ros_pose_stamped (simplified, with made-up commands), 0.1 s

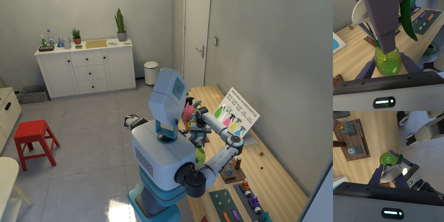R 403 111 154, 0 0 -100, -76 65 0, 40. L 405 100 55, 34 -73 -60, -91 -42 0, 85. Base. Camera -428 -734 1239, 46 68 -57, 82 -57 -2
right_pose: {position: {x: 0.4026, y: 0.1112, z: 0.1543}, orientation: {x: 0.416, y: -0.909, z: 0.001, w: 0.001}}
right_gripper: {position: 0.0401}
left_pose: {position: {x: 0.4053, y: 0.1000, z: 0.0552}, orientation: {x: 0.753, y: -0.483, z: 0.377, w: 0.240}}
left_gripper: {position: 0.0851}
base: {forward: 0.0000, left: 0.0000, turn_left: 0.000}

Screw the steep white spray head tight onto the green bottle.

right_pose: {position: {x: 0.4026, y: 0.1112, z: 0.1542}, orientation: {x: 0.573, y: -0.820, z: 0.001, w: 0.001}}
right_gripper: {position: 0.0399}
left_pose: {position: {x: 0.4054, y: 0.1000, z: 0.0546}, orientation: {x: 0.753, y: -0.484, z: 0.377, w: 0.240}}
left_gripper: {position: 0.0800}
